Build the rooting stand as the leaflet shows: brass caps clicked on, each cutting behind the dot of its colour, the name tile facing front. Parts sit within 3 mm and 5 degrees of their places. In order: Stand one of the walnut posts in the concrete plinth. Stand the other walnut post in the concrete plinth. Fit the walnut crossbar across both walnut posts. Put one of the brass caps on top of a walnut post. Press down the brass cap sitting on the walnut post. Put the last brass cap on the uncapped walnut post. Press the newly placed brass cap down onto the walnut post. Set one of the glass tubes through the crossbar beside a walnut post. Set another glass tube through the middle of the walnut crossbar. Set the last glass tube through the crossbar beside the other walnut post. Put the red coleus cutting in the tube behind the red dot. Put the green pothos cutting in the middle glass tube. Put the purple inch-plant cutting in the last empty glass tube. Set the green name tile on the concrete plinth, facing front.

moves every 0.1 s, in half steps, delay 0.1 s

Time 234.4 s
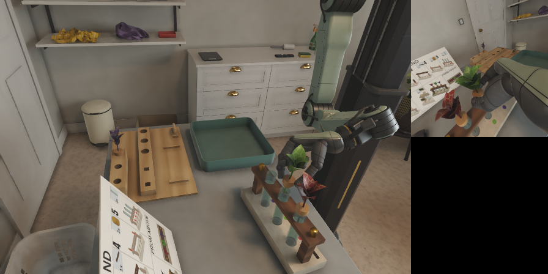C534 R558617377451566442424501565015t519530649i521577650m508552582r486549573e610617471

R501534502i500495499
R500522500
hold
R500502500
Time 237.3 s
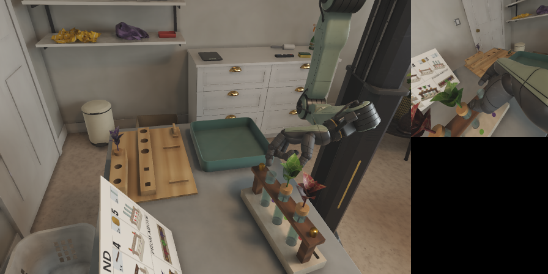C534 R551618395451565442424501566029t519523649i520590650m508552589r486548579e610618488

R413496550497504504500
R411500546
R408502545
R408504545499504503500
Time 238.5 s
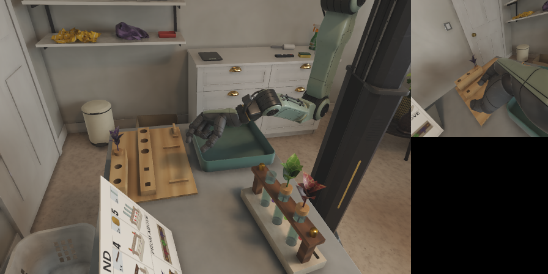C534 R491623425445560442428501569029t519523649i520590650m508552589r486548579e612618488

R409522541499504503500
R409524541497504504500
R408526539497504504500
R409528538499504503500
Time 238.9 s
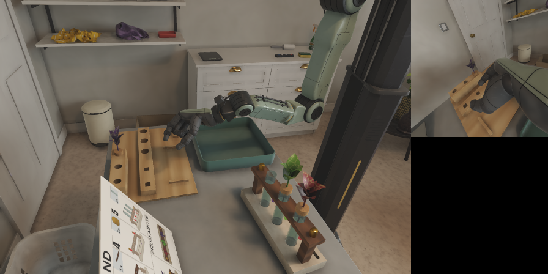C534 R468629435443558442429501570029t519523649i520590650m508552589r486548579e602618483

R409530538499504503500
R409532538
R411534537499504503500
R410534535
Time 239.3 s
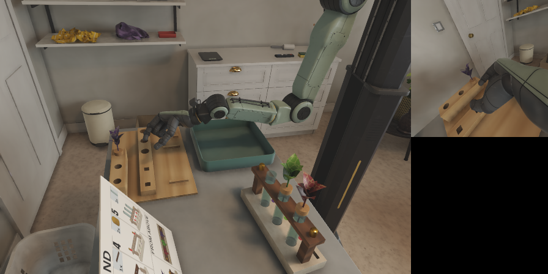C534 R448636443441556442430500571029t519523649i520590650m508552589r486548579e589616480

R414536533
R419534531
R435530521500504500500
R458520510
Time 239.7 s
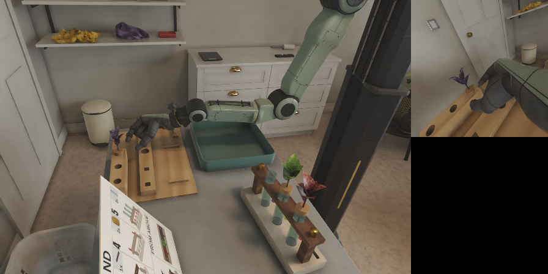C534 R433643449441556442431500572029t519523649i520590650m508552589r486548579e574611479

R479510503
R492502502
hold
hold
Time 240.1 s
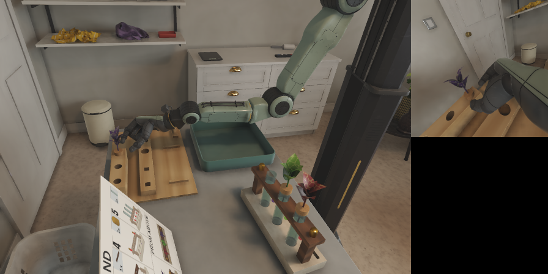C534 R430644450440556443431500573029t519523649i520590650m508552589r486548579e571610479

hold
hold
R494504492501498502500
R486506485
R478508478
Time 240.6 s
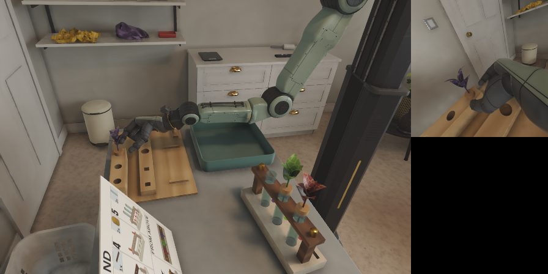C534 R428645447440556443431499572029t519523649i520590650m508552589r486548579e570609478

R473510473
R478508478
R487506487
hold
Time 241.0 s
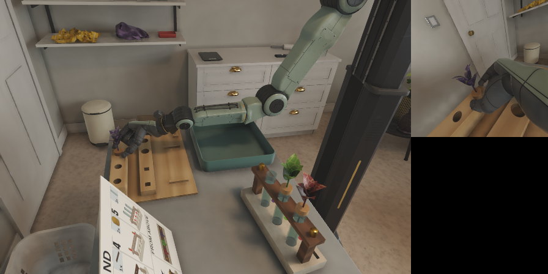C534 R424646443440556443431499572029t520523649i520590650m508552589r486548579e564607475

hold
R500500500
hold
Rt499499499
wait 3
Rt500501500i500499500
Rt500504500i500495500
Rt500508500i500492500
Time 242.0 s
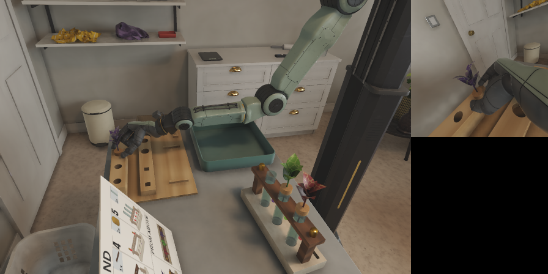C534 R424646443440556443431499572029t520523648i520590650m508552589r486548579e564606475

Rt500510500i501490500
R500500500t500505500i500495499m500500499
Rt500497500i499500500m500500501
Rt500499500i500499500
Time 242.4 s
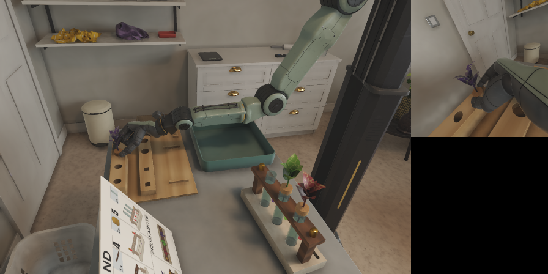C534 R424646443440556443431499572016t520531648i520581649m508552589r486548579e564606475

Rt499502501i500498501m500500501
hold
Rt499504500i500498500
Rt500510498i501489498m500500498r500500499
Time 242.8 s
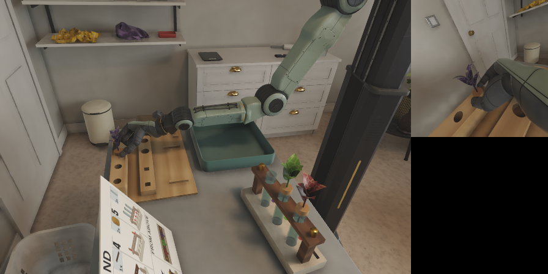C534 R424646443440556443431499572016t520531649i520580650m508552590r486548579e564606475

Rt501511497i502488497m500499496r500500496
Rt500506498i501492498
Rt500504499i501495499m500500496r500500496
Rt500503499i500497499m500500496r500500497
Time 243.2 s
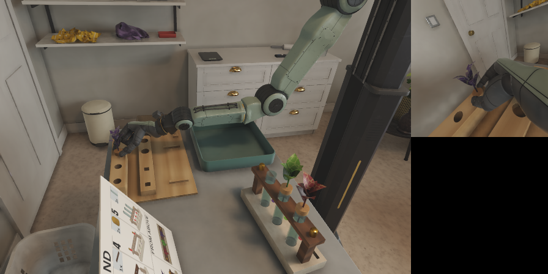C534 R424646443440556443431499572014t520532648i521578650m508552586r486548575e564606475

R500498500r500501497
R500486500m500501497
R500472500
R500460500
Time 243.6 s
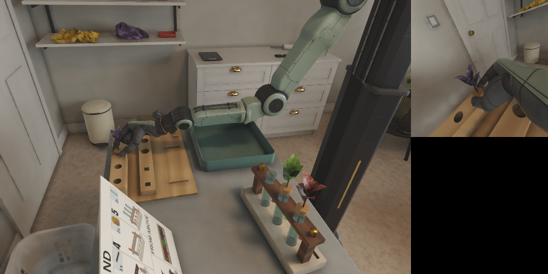C534 R424644443440556443431499572015t520532648i520578650m508552582r486549573e564607475

R500454500
R500452500
R504452498t500505499i501495499r500501500
R519446493i500496499
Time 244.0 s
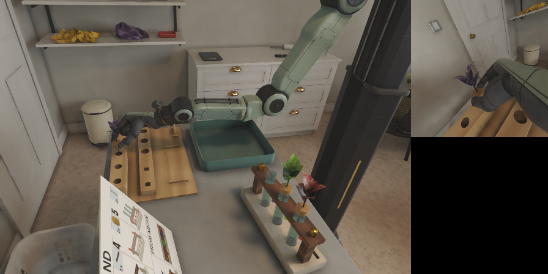C534 R424634443440556443431499572015t520532648i520578650m508553582r486549572e565607475

R538442486
R564444475498498501500i500495499
R584450467t501506499i501494499m500500499r500500499
R592460466500498500500t501507499i501493499m500500497r500500498
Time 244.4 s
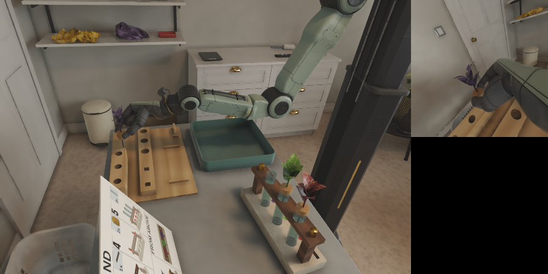C534 R437620438440556442430500572015t520532648i520578650m508553581r486550572e575611475

R596466464500496500500t501508499r500501497
R598472463500496500500t501509498i501492498m500500497r500501497
R598474463t501508499i501493498m500501497
R598478463500496500500t501505499i501494499m500501498
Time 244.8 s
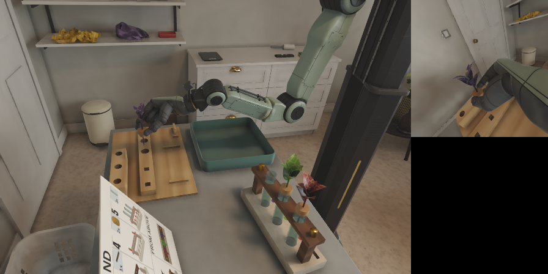C534 R459613430441556442430499571014t520532648i521578650m508553578r486551569e589616477

R600480462t500504499i500496499m500500501r500500501
R601482461500496500500t500503499m500499503r500499502
R600482462i500497499m500499504r500499503
R600484462500496500500t500502500m500499504r500499504
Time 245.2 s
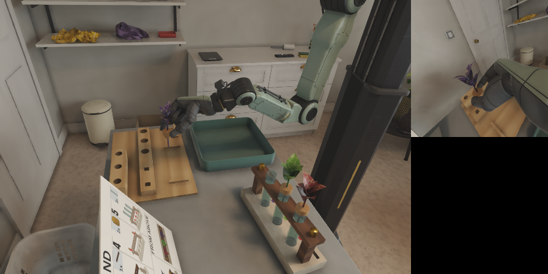C534 R479610423442556441428499570015t520532648i520578650m508553579r486551570e602618481

R600486462t500505499i500496499
R601488461499496498500t501506499i501494499m500500501r500500501
R601488461499494498500t501507499m500501499r500500498
R601490461m500501498r500501497
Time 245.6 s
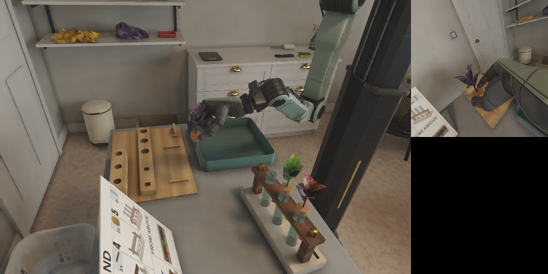C534 R501606414443556440427499569014t520532649i520578650m508552582r486550573e610618486

R600492459500496500500t500506499m500501498
R597492461500496500500t500504499
R598494463t500503499i500496499m500500501r500499501
R598498463499496498500t500502499i500497499m500499502r500499502
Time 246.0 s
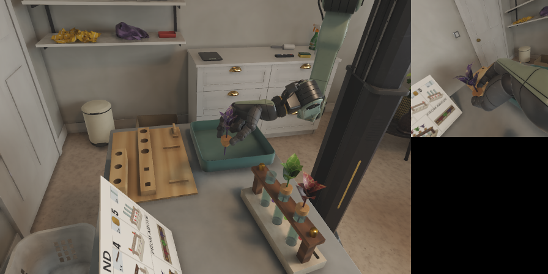C534 R526604405443556439426498567015t520532649i521578650m508553580r486551571e611618490

R595500462t500502500i500498500m500499503r500499503
R593504463500496500500t500504499i500497499m500500503r500499503
R589510463500496500500t501507499i501494499m500500501r500500501
R565516473t501506499m500501499r500500499
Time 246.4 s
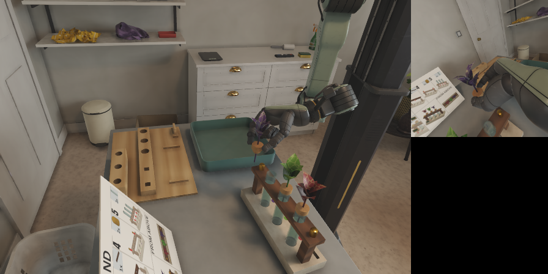C534 R545604398444555438425498566015t520532649i520579650m508553583r486549574e610618489

R537518484m500500498r500501498
R516512492t500504500i500495499
Rt500503500i500496499
Ri500497499
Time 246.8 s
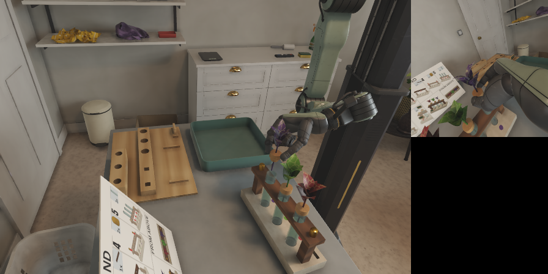C534 R552607394445556438425498566015t520532649i520578650m508553581r486550572e610618488

Rt500503499i500498499m500500502r500499501
Rt500502499r500499502
Ri500499500m500500503r500499503
Rt500504499i500497499m499500503
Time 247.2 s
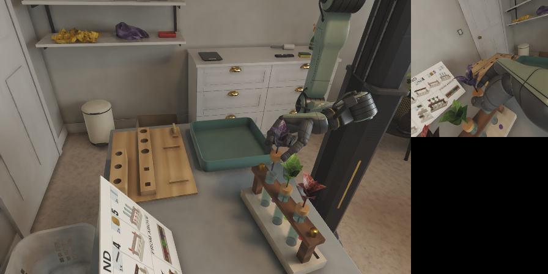C534 R552607394445556438425499566015t520531649i520579650m509553583r486549574e610618488

Ri501496499m499500501r500500501
R500502500m500500499r500500499
R500506500t501504499i501495499
R503510501498500501500t501505499m500500498r500501498
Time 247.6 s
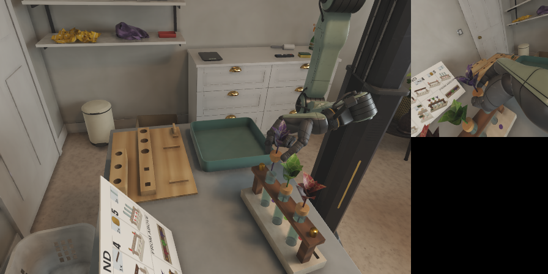C534 R552608394445556438425499566015t520532648i521579650m508552583r486549574e610618489

R503514501m500500498
R500518500r500501498
R500528500
R500536500
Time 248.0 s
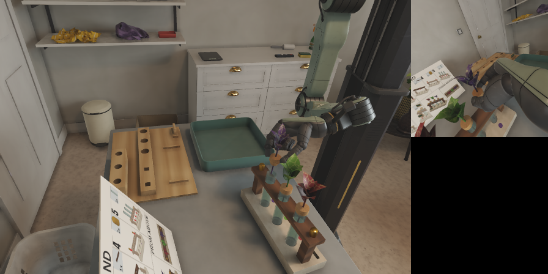C534 R552613394445555437425499566014t520532648i521578650m508552581r486550572e610618491

R500542500
R500546500
R501538502
R500524500
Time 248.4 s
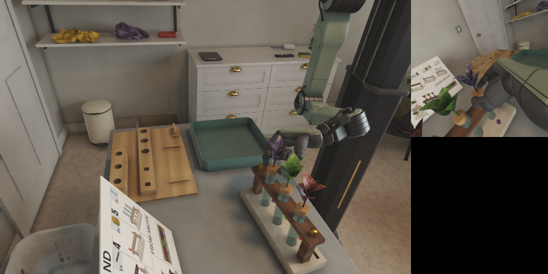C534 R552622394445555437425499566014t520532648i521578650m508552581r486550572e610618495

R500510500499498498500m500501499
hold
hold
R500502500
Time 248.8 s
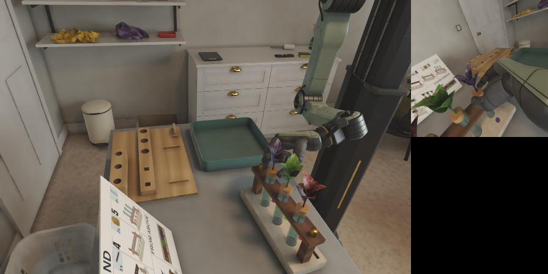C534 R552623394446555437424500565014t521532649i521578650m508553579r486551570e610618495

hold
Rt500506499i500495499
Rt500507499i500493499m500500499r500500499
Rt500508499i501492499m500500498r500501498
Rt500507499i501493499m500500498r500501498
Rt500503499i500497499m500500499r500500499
Rt500500499i500501500m500500502r500499502
Rt500499500m500500502r500499502
Rt500499500i500501500
Rt500499500i500501499
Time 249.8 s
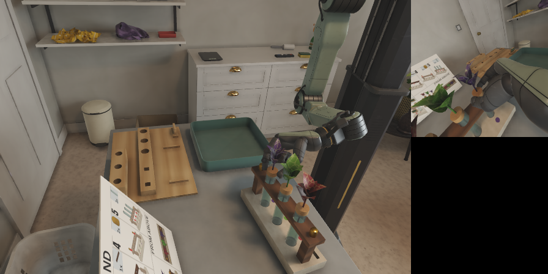C534 R552623394446555437424500565017t521530649i521580650m508553580r486550572e610618495

Rt500498500i499503500
Rt500494500i499507500m500500502r500500502
Rt499491500i499510500m500498504r500499505
Rt499489500i499511500m500499506r500499506
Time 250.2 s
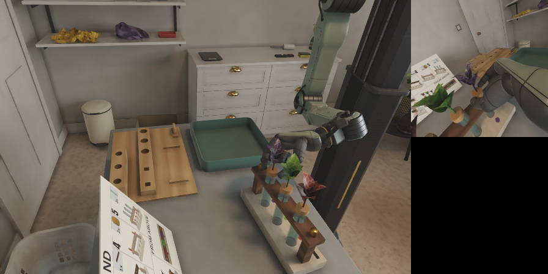C534 R552623394446555437424500565025t520526649i520586650m508553582r486550574e610618495

Rt499488500i500512500m500500506r500499505
Rt500488500i500512500m500501505r500499503
Rt500491500i500509500
Rr500500501
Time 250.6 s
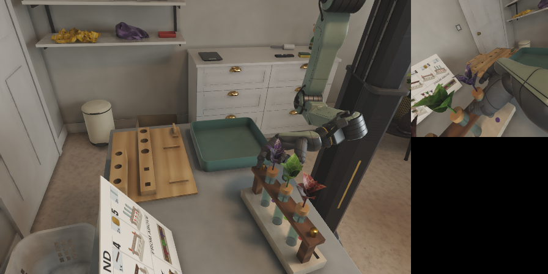C534 R552623394446555437424500565046t520512649i519601650m508553589r486548579e610618495

hold
hold
hold
R506496508
R516494519
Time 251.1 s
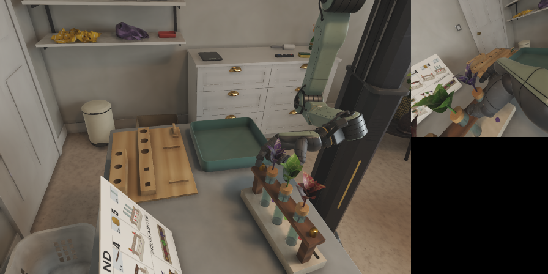C534 R554622396446555437424500565049t520510649i519602650m508553589r486549579e610617496

R523492529
R528488535
R535484543
R538482550503500501500
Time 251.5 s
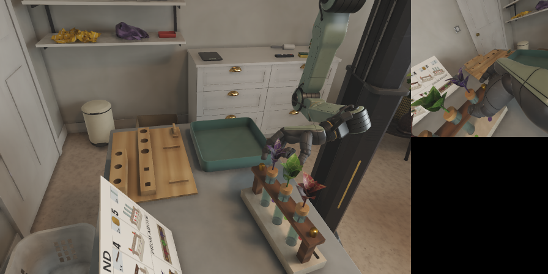C534 R560620403446555437424500565049t520510649i519602650m508553589r486549579e608617503

R519476547508494503500
R491472536513488503500
R464472522517484503500
R444474512521482505500
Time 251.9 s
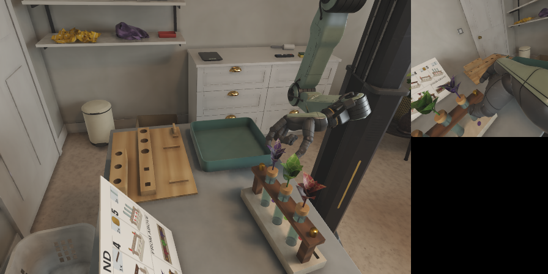C534 R559614411450560438419493558049t520510649i519602650m508553589r486549579e607615512

R436476507522480505500
R437478504522480505500
R439480503523482506500
R439484503523482506500
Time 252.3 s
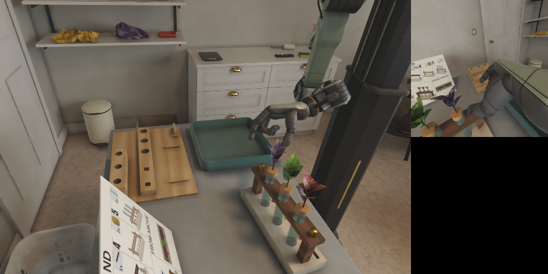C534 R544610413458571443411480540049t520510649i519602650m508553589r486549579e616614512

R438486501523480506500
R436488502525478506500
R435488503528478506500
R436488505526478507500
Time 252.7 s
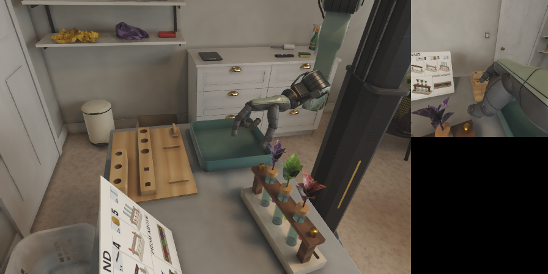C534 R532608414464579451407471522049t520510649i519602650m508553589r486549579e620616503

R436490507526478507500
R437492509526478507500
R437496509526478507500
R438498510526478507500
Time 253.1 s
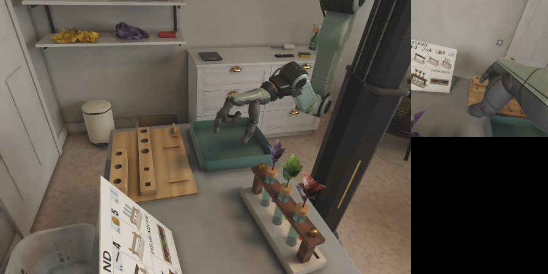C534 R518607416469587461406465498049t520510649i519602650m508553589r486549579e615618492

R441498511527476509500
R442500513527476509500
R442502518524476508500
R444504521524476508500
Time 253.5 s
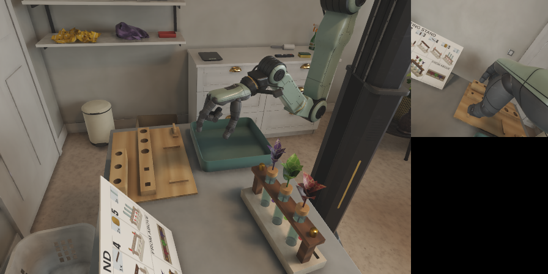C534 R505607420470592473411463473049t520510649i519602650m508553589r486549579e606618484

R444504523524476508500
R447506524522474509500
R449510527523474511500
R451512531523474511500
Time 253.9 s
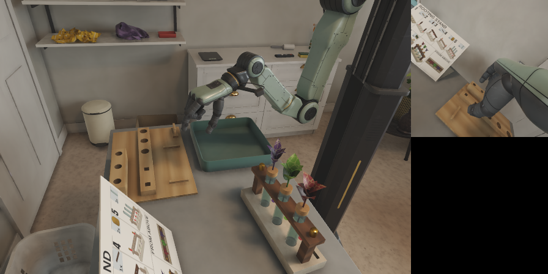C534 R493609426468593484422464449049t520510649i519602650m508553589r486549579e596617481

R452512533522474509500
R453514536521474510500
R455518540519472511500
R459520544519472511500
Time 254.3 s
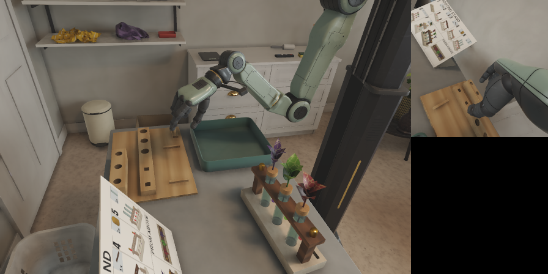C534 R481613436462592493440470426049t520510649i519602650m508553589r486549579e588615481

R463522547519472511500
R465524551519472511500
R467526554518470509500
R470528557518470509500
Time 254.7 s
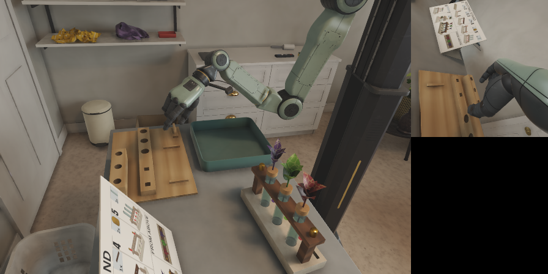C534 R473618448456590496461477411049t520510649i519602650m508553589r486549579e581614484

R474530560516470510500
R477532562514470511500
R481532565514468511500
R485536570516468510500
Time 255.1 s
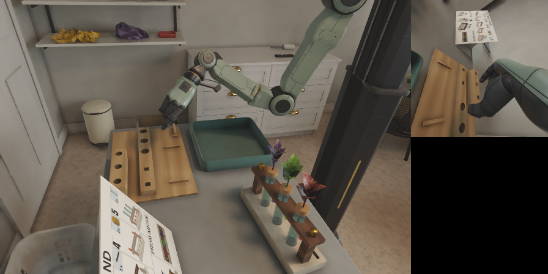C534 R469625460451587495483485403049t520510649i519602650m508553589r486549579e576612489

R487538573513470509500
R491542576513468509500
R494542579513468509500
R501546584513470509500
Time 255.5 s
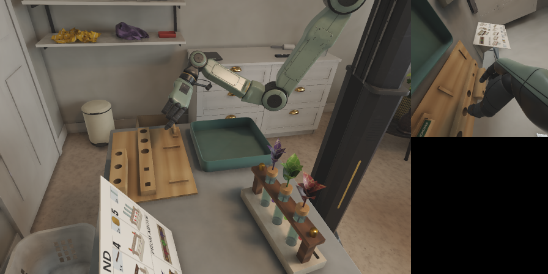C534 R466635479445583490511495401049t520510649i519602650m508553589r486549579e571610495

R503550588513472509500
R508550583507480505500
R509546578502492499500
R510538556501498497500
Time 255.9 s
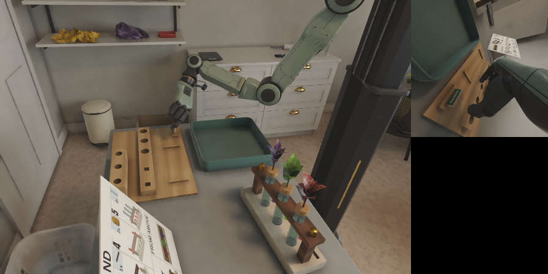C534 R468645496444582486524499403049t520510649i519602650m508553589r486549579e568608502

R506526530
R504514512
hold
R500500500
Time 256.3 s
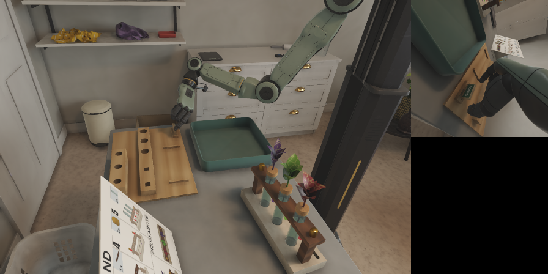C534 R469648500444582486524500403049t520510649i519602650m508553589r486549579e568608504

hold
hold
R497512499t500503500i500499500
R497524499t500506500i500495500
R500526500t500510500i500492500
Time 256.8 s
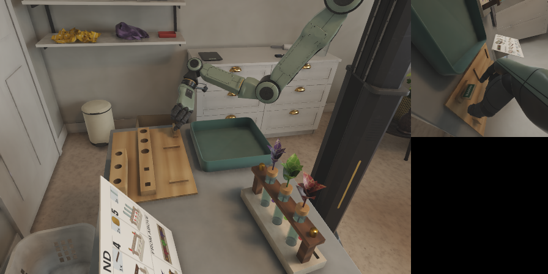C534 R469651500444582486524500403046t520512649i519601650m508553589r486549579e568608504

R502522499t500511500i500490500
R500512500t500510500i500489500
Rt500505500i501494500
Rt500498500i500499500
